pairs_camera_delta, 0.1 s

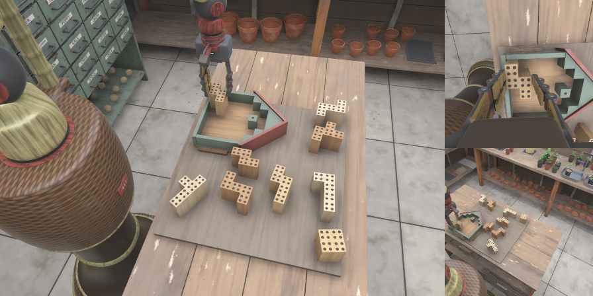R -13 -183 1008, 6 61 79, 97 16 -20, 52. Base. Camera 1646, -6 -62 -78

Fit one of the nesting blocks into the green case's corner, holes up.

position x=+0 y=+7 z=+9 grip=-10 | base forward=+0 left=+0 turn_left=+0.0
